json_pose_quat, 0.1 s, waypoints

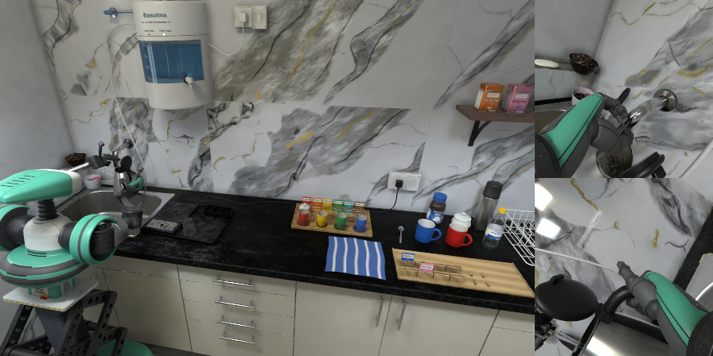R 792 106 153, 74 65 17, 66 -75 2, 0, tips 65 96 80, 22 37 61, 5 39 54, -12 39 53, -29 46 65. L 773 191 256, 84 -33 -43, -36 -93 0, 24, tips 16 -30 123, 23 -69 125, 7 -68 125, -10 -43 56, -22 -42 51. Base. Camera -787 -1073 1010, 88 18 -45, 20 -98 -1
{"right": {"position": [0.792, 0.106, 0.153], "rotation": [0.266, -0.600, -0.234, -0.717], "gripper": 0.000, "thumb": [0.065, 0.096, 0.080], "index": [0.022, 0.037, 0.061], "middle": [0.005, 0.039, 0.054], "ring": [-0.012, 0.039, 0.053], "little": [-0.029, 0.046, 0.065]}, "left": {"position": [0.773, 0.191, 0.256], "rotation": [0.099, 0.831, -0.156, 0.525], "gripper": 0.024, "thumb": [0.016, -0.030, 0.123], "index": [0.023, -0.069, 0.125], "middle": [0.007, -0.068, 0.125], "ring": [-0.010, -0.043, 0.056], "little": [-0.022, -0.042, 0.051]}, "base": [0.000, 0.000, 0.000]}

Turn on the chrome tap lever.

{"right": {"position": [0.791, 0.106, 0.156], "rotation": [0.272, -0.601, -0.226, -0.716], "thumb": [0.063, 0.096, 0.080], "index": [0.023, 0.040, 0.059], "middle": [0.005, 0.043, 0.053], "ring": [-0.012, 0.041, 0.051]}, "left": {"position": [0.771, 0.191, 0.257], "rotation": [0.117, 0.824, -0.180, 0.524], "gripper": 0.009, "thumb": [0.019, -0.064, 0.107], "index": [0.021, -0.050, 0.119], "middle": [0.006, -0.047, 0.116], "ring": [-0.010, -0.042, 0.056], "little": [-0.021, -0.041, 0.052]}, "base": [0.000, 0.000, 0.001]}
